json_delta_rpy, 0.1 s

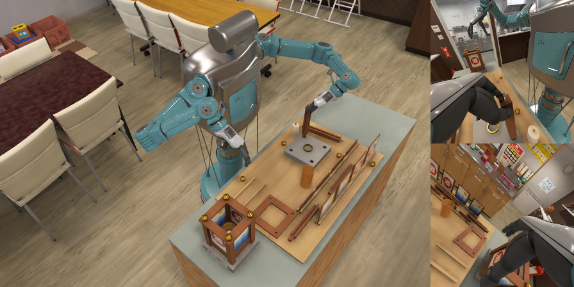R 400 -360 1156, 1 0 -100, 100 0 1, 96, tips 15 -12 123, 21 106 124, 4 106 125. L 416 155 1039, -53 -1 -85, 1 100 -1, 7, tips 15 -31 124, 15 -63 125, 7 -45 63. Base. Camera 973 -955 2101, -52 45 -73, 73 68 -10

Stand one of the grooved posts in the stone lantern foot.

{"left": {"position": {"x": 0.3, "y": -0.6, "z": -1.2}, "grip": 0.00}}
